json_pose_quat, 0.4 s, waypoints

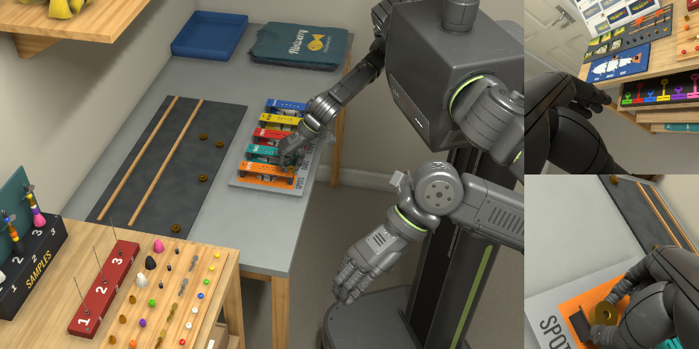R 309 -250 885, 0 1 -100, 100 -1 0, 11, tips 12 23 104, 13 54 104, 6 37 53, -8 34 48, -18 34 44. L 380 389 1207, 0 0 -100, -99 -17 0, 81, tips 13 10 103, 18 -89 104, 3 -90 105, -11 -90 102, -24 -88 86. Base. Camera 668 915 1963, -17 -72 -67, -97 25 -2
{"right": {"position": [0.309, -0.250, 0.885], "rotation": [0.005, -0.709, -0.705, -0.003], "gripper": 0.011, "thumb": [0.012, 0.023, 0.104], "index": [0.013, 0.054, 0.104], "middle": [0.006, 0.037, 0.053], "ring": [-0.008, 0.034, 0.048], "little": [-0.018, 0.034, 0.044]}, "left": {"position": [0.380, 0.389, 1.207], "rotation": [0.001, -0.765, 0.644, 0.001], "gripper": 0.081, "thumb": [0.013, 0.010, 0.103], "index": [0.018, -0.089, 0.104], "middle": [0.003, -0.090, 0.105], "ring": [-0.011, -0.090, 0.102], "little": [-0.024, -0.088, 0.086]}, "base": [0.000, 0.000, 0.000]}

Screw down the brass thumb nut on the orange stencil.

{"right": {"position": [0.309, -0.250, 0.886], "rotation": [0.003, -0.881, -0.473, -0.004], "gripper": 0.000, "thumb": [0.014, 0.029, 0.103], "index": [0.013, 0.050, 0.104], "middle": [0.006, 0.038, 0.052], "ring": [-0.009, 0.035, 0.047], "little": [-0.017, 0.034, 0.044]}, "left": {"position": [0.380, 0.390, 1.206]}}
